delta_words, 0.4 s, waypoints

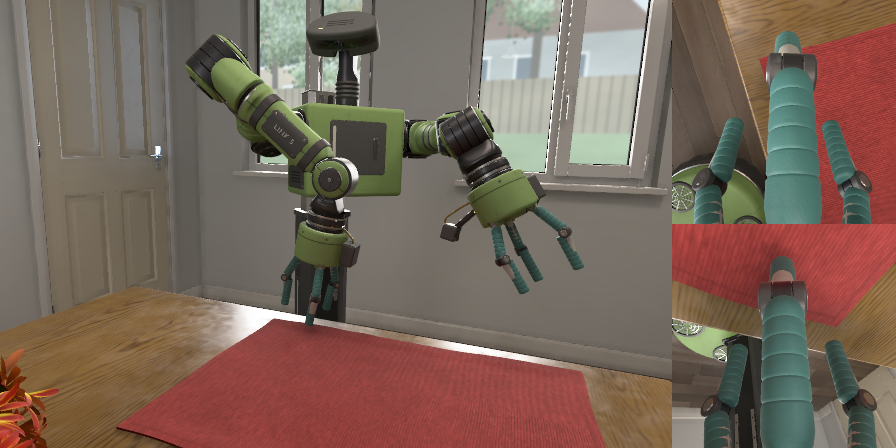R -43 259 690, -19 98 7, -76 -10 -64, 72. L 289 154 557, 43 84 -34, -22 -27 -94, 72. Camera 1042, 0 16 99, 100 -2 0

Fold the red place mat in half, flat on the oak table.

R down 3 L down 102 tipaway 0
